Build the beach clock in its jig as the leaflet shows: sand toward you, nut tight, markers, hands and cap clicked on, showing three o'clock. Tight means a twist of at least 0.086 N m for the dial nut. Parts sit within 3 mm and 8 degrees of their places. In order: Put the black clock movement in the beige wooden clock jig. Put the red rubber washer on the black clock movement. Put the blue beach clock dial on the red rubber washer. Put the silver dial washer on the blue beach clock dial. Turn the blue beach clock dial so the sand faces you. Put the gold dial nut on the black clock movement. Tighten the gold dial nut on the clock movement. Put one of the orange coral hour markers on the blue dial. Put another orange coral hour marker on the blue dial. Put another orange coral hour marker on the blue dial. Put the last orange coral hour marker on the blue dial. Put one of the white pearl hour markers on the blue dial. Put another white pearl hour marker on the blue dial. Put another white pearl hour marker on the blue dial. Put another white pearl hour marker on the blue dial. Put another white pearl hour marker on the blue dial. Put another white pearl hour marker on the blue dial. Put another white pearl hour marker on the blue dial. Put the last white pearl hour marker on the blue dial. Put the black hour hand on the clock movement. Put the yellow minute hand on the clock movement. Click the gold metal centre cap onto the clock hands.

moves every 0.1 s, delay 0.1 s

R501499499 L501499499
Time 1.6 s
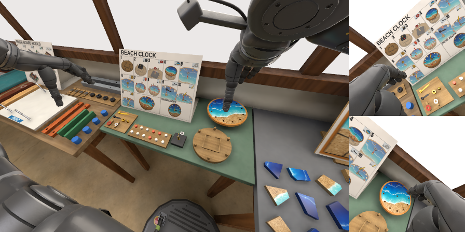C549 R532547314500600500537500593096t515488623i521606624m504606625r487607622l472604602e596521268 L416551330500600500464500407096t515512623i521394624m504394625r487393622l472396602e372564276

B495501500
B483504500
B467508499
L497497494 B453511499
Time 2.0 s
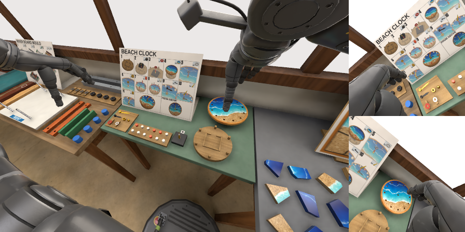C550 R532547313500600499537501593096t515488623i521606624m504606625r487607622l472604602e594521266 L416551329500600499464499407096t515512623i521394624m504394625r487393622l472396602e371564273

B448512499
B449511499
B460509499
B476505499
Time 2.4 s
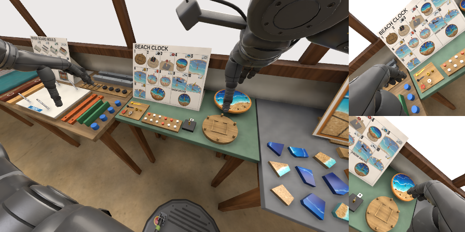C549 R533547315500600500537500593096t515488623i521606624m504606625r487607622l472604602e597521270 L417551330501600500464500407096t515512623i521394624m504394625r487393622l472396602e373564277

hold
hold
hold
hold
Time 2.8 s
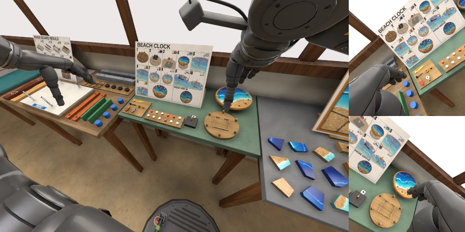C549 R533547314500600499537501593096t515488623i521606624m504606625r487607622l472604602e596521268 L417551330500600499464499407096t515512623i521394624m504394625r487393622l472396602e372563275

hold
hold
hold
hold
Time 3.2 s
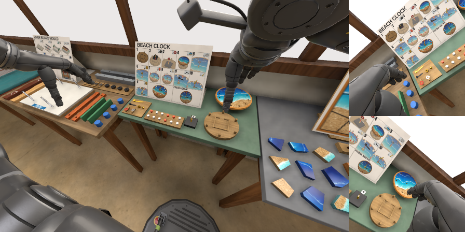C549 R533547314500600500537500593096t515488623i521606624m504606625r487607622l472604602e596521269 L416551330500600500464500407096t515512623i521394624m504394625r487393622l472396602e372564276

hold
Li499500500m500505500r500501500
Li497500500m500529496r500518501l500505503
Li495500500m501554477r501547490l503533506
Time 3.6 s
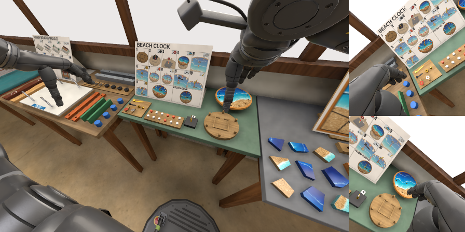C549 R533547314500600500537500593096t515488623i521606624m504606625r487607622l472604602e596521268 L416551330500600500464500407096t515512623i520394624m504403625r487397622l472396603e372564276

Li495500500m502553460r502563461l507560489
Lm502532455r502545449l507558460
Lr501519457l502531454
Lm500501489l501506469
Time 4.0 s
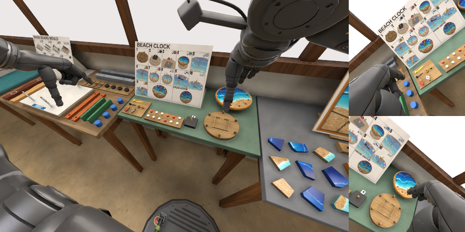C549 R533547314500600500537500593096t515488623i521606624m504606625r487607622l472604602e596521268 L416551330500600500464500407072t515512623i515395624m506456578r489460574l478463572e372564276

Lm500501496r501500493l501499491
Ll501500498
Ll501500498
Lr500500499
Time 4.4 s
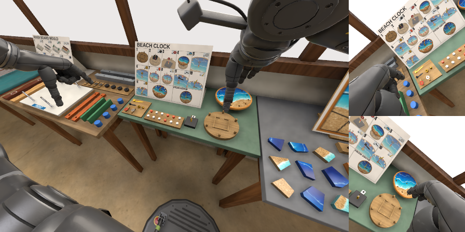C549 R533547314500600500537500593096t515488623i521606624m504606625r487607622l472604602e596521268 L416551330500600500464500407072t515512623i515395624m506457574r490460566l479461560e372564276

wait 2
L501499499
L502500500500499500500
L503501502499498499500
L504502504499498499500e502501504
L505502505498497499500e503503507
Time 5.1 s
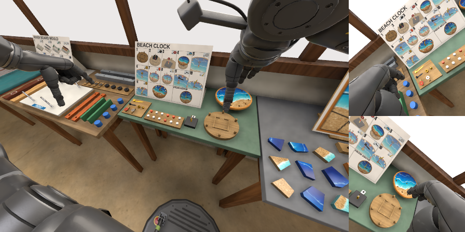C549 R533547314500600500537500593096t515488623i521606624m504606625r487607622l472604602e596521268 L417552331501600499465499406072t515512623i515395624m506457574r490460566l479461560e372563276

L506503506498496499500e503503507
L507504506498496499500e502500505
L508505507498496498500e502499504
L509505508498495498500e503499506
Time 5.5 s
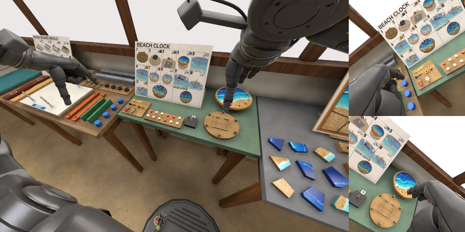C549 R532547314500600500537500593096t515488623i521606624m504606625r487607622l472604602e596521268 L420554333503600495470497405072t515512623i515395624m506457574r490460566l479461560e373563278

L509506510497494499500e504501509
L510507511497493499500e504499509
L511507511497492499500e504499509
L511507511498492499500e503498507
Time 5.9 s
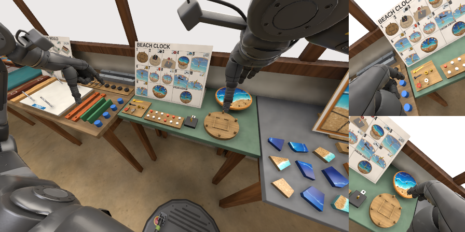C549 R533547314500600500537500593096t515488623i521606624m504606625r487607622l472604602e596521268 L424558338505599491479493402072t515512623i515395624m506457574r490460566l479461560e375562282

R500499498 L510508511498492499500e504499508
L510508512498491500500e504498509
L510508512498491500500e505497510
L510508512498490500500e504496509
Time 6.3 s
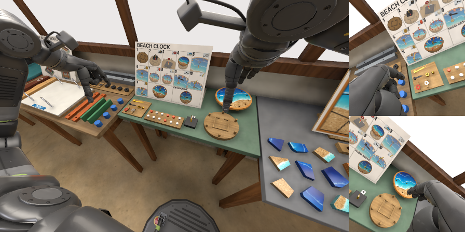C549 R532547314500600500537500593096t515488623i521606624m504606625r487607622l472604602e596521268 L427561343507599489491489401072t515512623i515395624m506457574r490460566l479461560e376561285

L509509512499490501500e504496509
L507509512499490501500e504496508
L506509512500489501500e504495507
L505508511500489501500e503494506
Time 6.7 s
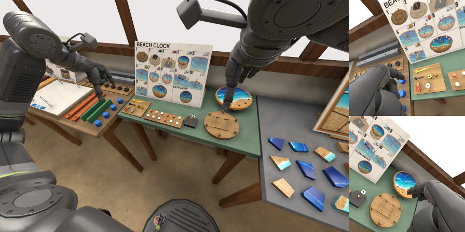C549 R532547314500600500537500593096t515488623i521606624m504606625r487607622l472604602e596521268 L430565348508599488506487401072t515512623i515395624m506457574r490460566l479461560e378559289

L504509511500489502500e502492505
L503509511501489502500e502490504
L501508510502489502500e502489503
L499509509502489503500e501493503
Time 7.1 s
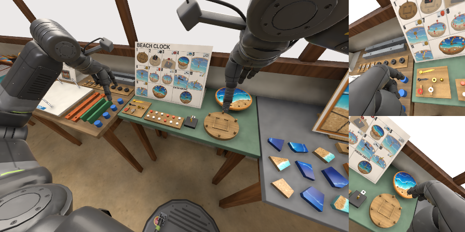C549 R532547314500600500537500593096t515488623i521606624m504606625r487607622l472604602e596521268 L431570353507599490521488403072t515512623i515395624m506457574r490460566l479461560e379556291

L498508509502489503500e501492503
L497507508502489502500e501492502
L496506508502490502500e499493500
L495506507502491502500e499493500
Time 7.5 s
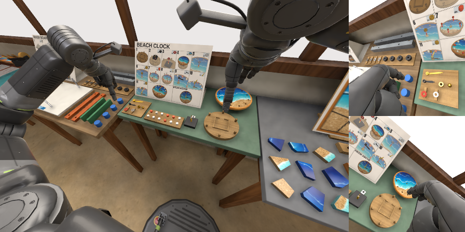C549 R532547314500600500537500593096t515488623i521606624m504606625r487607622l472604602e596521268 L430573357505600493536491407072t515512623i515395624m506457574r490460566l479461560e379553292

L494506506502491502500e500493500
L494505506503491502500e500494500
L494505504503492502500e500495500
L494505504502493502500e499496500
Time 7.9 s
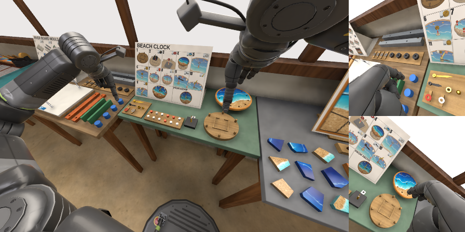C549 R532547314500600500537500593096t515488623i521606624m504606625r487607622l472604602e596521268 L427576360502600496547495412072t515512623i515395624m506457574r490460566l479461560e379550292

L495503503502494502500e500496500
L495503503502495501500e499495499
L496502502502496501500
L496501501502496501500
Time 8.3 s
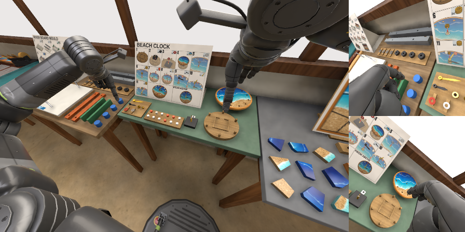C549 R532547314500600500537500593096t515488623i521606624m504606625r487607622l472604602e596521268 L424578362501600499553498415072t515512623i515395624m506457574r490460566l479461560e379548291

L498501501501497501500
L499500500
L499499499500499500500
hold
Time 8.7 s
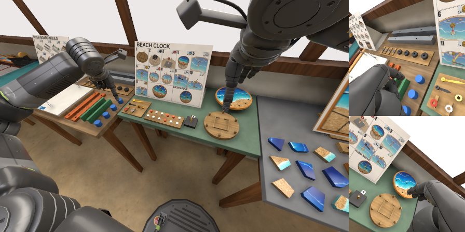C549 R532547314500600500537500593096t515488623i521606624m504606625r487607622l472604602e596521268 L424578362500600499556499417072t515512623i515395624m506457574r490460566l479461560e379549291

L500499499
hold
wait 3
L501497498
hold
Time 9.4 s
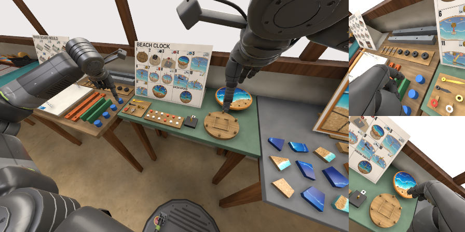C549 R532547314500600500537500593096t515488623i521606624m504606625r487607622l472604602e596521268 L423578362500600499556499417072t515512623i515395624m506457574r490460566l479461560e379549291

L501497498
L501498498
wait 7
Ri501500500r500494501l500499500
Ri502500500m501500500r500467498l502482507
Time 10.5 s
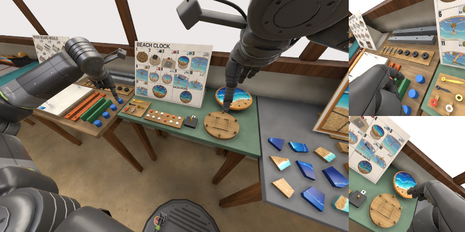C549 R532547314500600500537500593096t515488623i521606624m504606625r487606622l472604602e596521268 L424578362500600499556499417072t515512623i515395624m506457574r490460566l479461560e379549291

Rm502500500r502438474l505451500
Ri502500500m502500500r502444453l507437475
Rr503468451l505456455
Rl503483458
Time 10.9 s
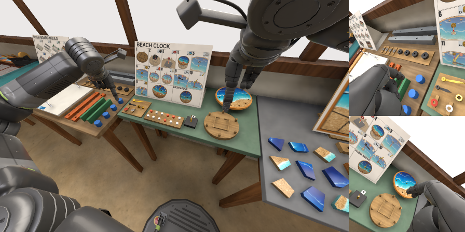C549 R532547314500600500537500593096t515488623i524605624m506606625r490540579l478539582e596521268 L424578362500600499556499417072t515512623i515395624m506457574r490460566l479461560e379549291

Rr500499491l500499479
Rr501500498l501500496
Rr501500498l501500498
hold
Rr500500498
hold
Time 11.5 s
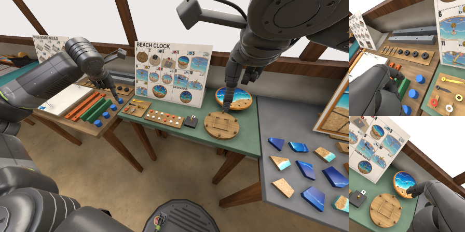C549 R532547314500600500537500593096t515488623i524605624m506606625r491540567l479539560e596521268 L424578362500600499556499417072t515512623i515395624m506457574r490460566l479461560e379549291

Rr500501499l500501499
hold
Rt500502500i500496501m500498500r500501499 L501499499t500498501i500506502
R497506504t500507501i500490501m500493500e497497501 L501510501t500493502i500513502
R492515511t500511501i500487501m500488500e494496503 L501525503t500488501i500516498
R486525519t500508501i500495500m500488500e487492505 L501541505t500487501i500512496
R482532524t500505500i500496500m500495500e484498510 L502550506t500490500i500509489
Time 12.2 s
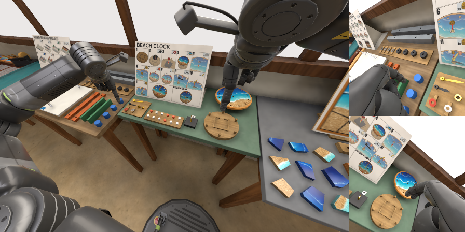C549 R530551317500600500537500593084t515496624i524594626m506597625r491540567l479539559e594520269 L424585364500600499556499417056t515504625i515410624m506457574r490460566l479461560e379550291

R481536528t500504500m500496500e480507515 L502550505i501511484e500505501
R481536528t500506501i500497500r499500499 L502540504501500500500t500498497i501511487e501505501
R481537527t500502500i500500499m500499500 L501523501t500495492i501510493
R480538527501501501500t500506500i500498500m500498500 Lt501489484i501510498
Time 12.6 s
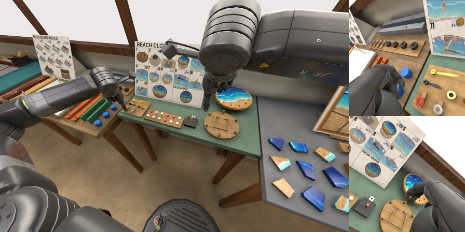C549 R522565328500600499537501593074t515502625i524591626m506592625r490540566l479539559e586524275 L424603365500600499556499417040t515495624i516424608m506457574r490460566l479461560e379552291

R482538525t500499500i500501500m500499500 Lt501490484i501505500
R485539521t500499500i500500501 Lt501490489i501504500
R489538515 Lt500491495
R493535509e491529509 Lt501491499i500501500
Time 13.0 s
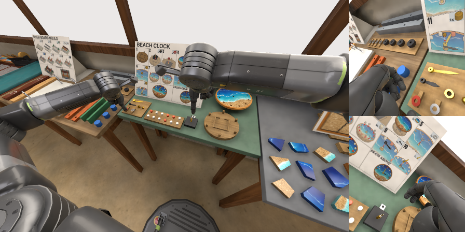C549 R515581338500600499537501593074t515503625i524592626m506591625r490540566l479539559e578532281 L424604365500600500556500417023t516482607i517431608m506457574r490460566l479461560e379552291

R496531504 Lt500498499i500505499m500500499r500500499l500499499
R499527501i500500499 Lt500504500i500501500m500499500r499500500
R500518500 Lt500499500
Lt501496500m500500501r500500501
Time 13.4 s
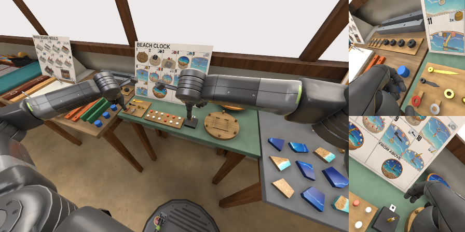C549 R514594340500600500537501593074t515502625i524591626m506591625r490540566l479539559e577541283 L424604365500600500556500417019t517479606i517434607m506456574r490460566l479461559e379552291

hold
Lt500497499i500503499r501500500
Lt500499500i500499500
hold
hold
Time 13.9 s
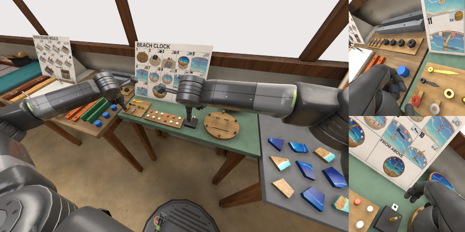C549 R514595341499600500537500593074t515502625i524591625m506591625r490540566l479539559e577541283 L424604365500600500556500417014t517474606i518433608m506457574r491460566l479460559e379552291

R501498498 Lr499500500
hold
hold
R501498499
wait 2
R500511499
R500523499
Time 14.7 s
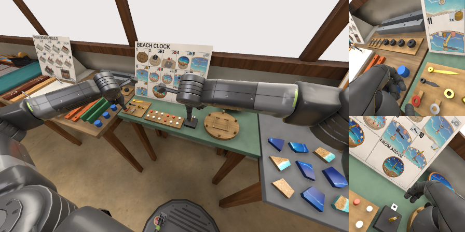C549 R514595341499600500538500593074t515502625i524591625m506591625r490540566l479539559e577541283 L424604365500600500556500417014t517474606i518432608m506457574r490460566l479460559e379552291

R499529499
R500525500
R500523499
R500519499
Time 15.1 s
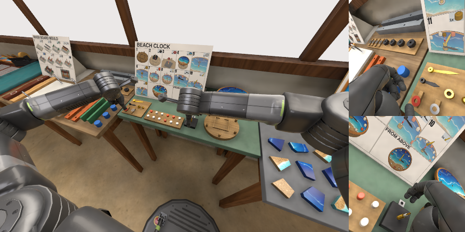C549 R514607341499600500537501593074t515502625i524591625m506591625r490540566l479539559e576547284 L424604365500600500556500417014t517474606i518432608m506457574r490460566l479460559e379552291

R500512499
hold
hold
Rt500502500i500496500m500497500
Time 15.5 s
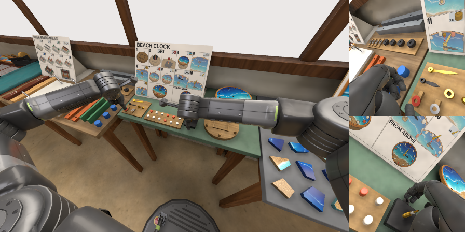C549 R513610341499600500537500593074t515502625i524591625m506591625r490540566l479539559e576549284 L424604365500600500556500417014t517474606i518432608m506457574r490460566l479460559e379552291

Rt500504500i500494500m500495500
Ri500494500
Rt500504500i500494500m500495500
Rt500504500i500494500m500495500
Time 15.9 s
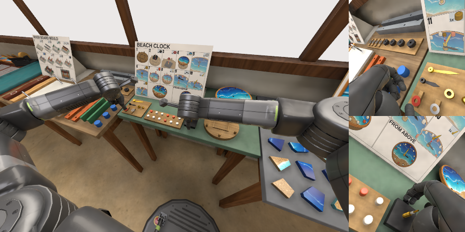C549 R513610341499600500537500593064t515506625i524585625m506586625r490540566l479539559e576549284 L424604365500600500556500417014t517474606i518432608m506457574r490460566l479460559e379552291

Ri500494500m500495500
Rt500504500i500495500m500495500
Rt500504500i500495500m500495500
Rt500504500i500495500m500495500
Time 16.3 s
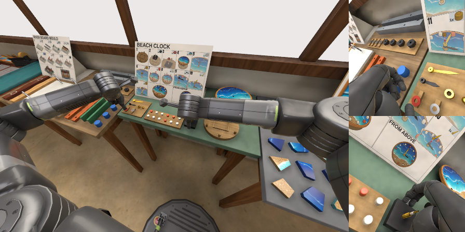C549 R513610341499600500537500593054t515510625i524579625m506579625r490540566l479539559e576549284 L424604365500600500556500417014t517474606i518432608m506457574r490460566l479460559e379552291

Rt500499500i500501500m500495500
Rt500505500i500498500m500498500
Rt501516498i499494499m500495498r500500498l500500498
Rt502526496i499488498m500490497r500500497
Rt502527495i499487498m500488496l501500497
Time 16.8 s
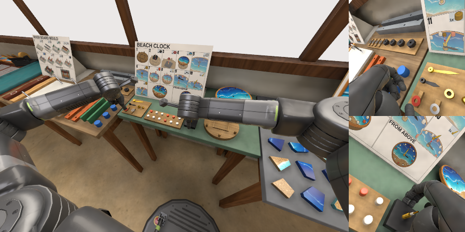C549 R514610341499600500537500593052t515511624i524578625m506578625r490540565l479540558e576549284 L424604365500600500556500417014t517474606i518432608m506457574r490460566l479460559e379552291

Rt501527495i499485498m500486496r500500497
Rr500500497l501501498
Rl500500498
Rt502527495r500500497l500500498
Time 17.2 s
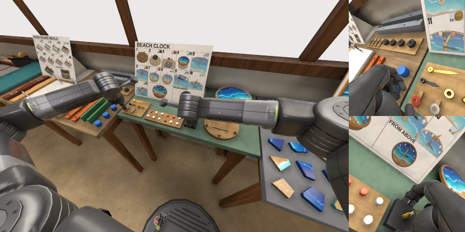C549 R513610341499600500537500593050t515512624i524577625m506577625r490540561l479540555e576549284 L424604365500600500556500417014t517474606i518432608m506457574r490460566l479460559e379552291

hold
Rr500501497l500501498
R501491498
R501478498
R506467498r500501498l500501498
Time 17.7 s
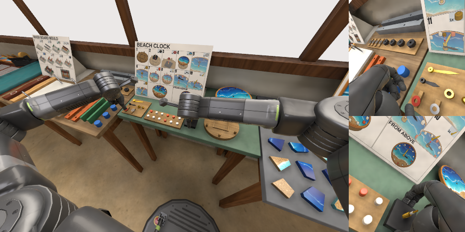C549 R514607340499600500537500593050t515512624i524577625m506577625r490541558l478541553e576547283 L424604365500600500556500417014t517474606i518432608m506457574r490460566l479460559e379552291

R515463497
R529471494
R543483492500499500500r500502499
R552495491
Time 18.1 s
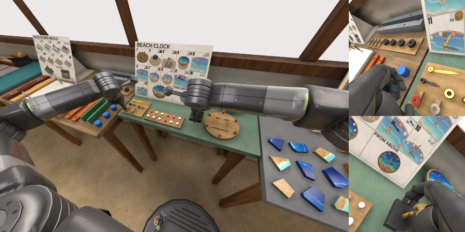C549 R524596339500600500537500593050t515512624i524577625m506577625r490542556l478542551e586541279 L425604365500600500556500417014t517474606i518432608m506457574r490460566l479460559e379552291

R555499490500499500500
R551501490500499500500
R543504491
R530510494
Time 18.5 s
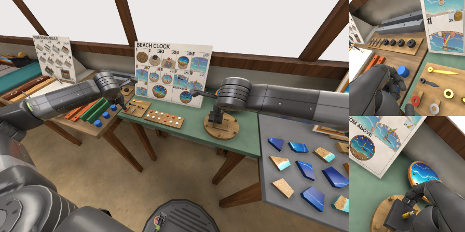C549 R543597336499600500536500593050t515512624i524577625m506577625r490543556l478542551e602541269 L424604365500600500556500417014t517474606i518432608m506457574r490460566l479460559e379552291

R516516497
R506516498
R502509499500499499500
hold
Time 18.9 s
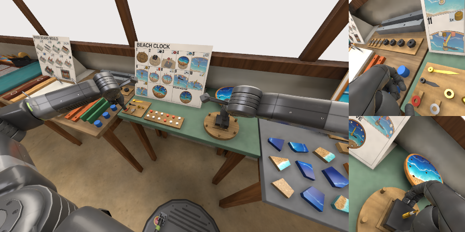C549 R548602335500600500535500594050t515512624i524577625m506577625r490543556l478542551e605544267 L424604365500600500556500417014t517474606i518432608m506457574r490460566l479460559e379552291

R500498499500500500500
hold
Rt503527495m499486497
R500498499501500498500
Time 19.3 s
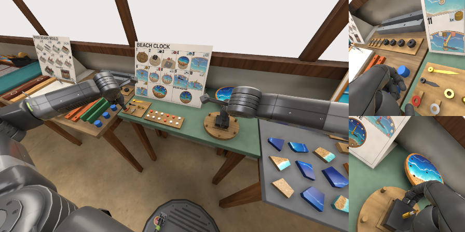C549 R548602335500600500535500594050t515512624i524577625m506577625r490543556l478542551e605544267 L424604365500600500556500417014t517474606i518432608m506457574r490460566l479460559e379552291

R499498499503500495500
R499497499503500494500
R499497499503501494500
R500499499
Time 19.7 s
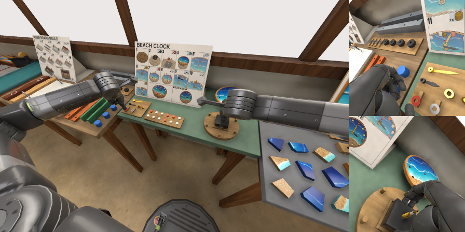C549 R548602335507600503536494593050t516512624i524577625m506577625r490543556l478542551e603543269 L424604365500600500556500417014t517474606i518432608m506457574r490460566l479460559e379552291

R499502499
R500503499
R499501498
R498500498
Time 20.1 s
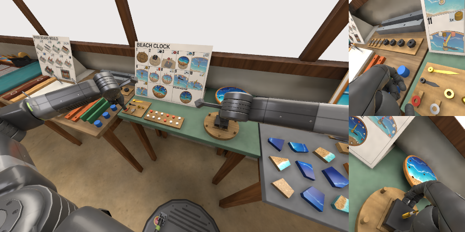C549 R547603335508600504536493593050t516512624i524577625m506577625r490543556l478542551e602543270 L424604365500600500556500417014t517474606i518432608m506457574r490460566l479460559e379552291

R498499498
R500500498499500501500
R501500499499500503500
R502501499498500505500
